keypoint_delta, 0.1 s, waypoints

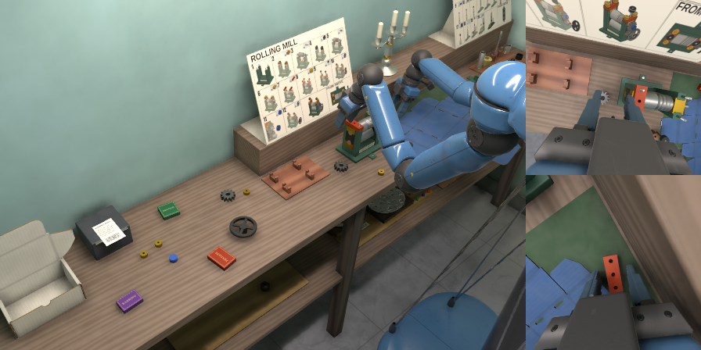R 525 1202 1719, -28 95 -10, -33 0 95, 46. L 277 1046 1439, -21 93 29, 77 -2 63, 42. Base. Camera 1224, 1 67 74, 100 -1 0

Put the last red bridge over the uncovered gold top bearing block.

R499505500499501500501501501 L500500500 B500500500
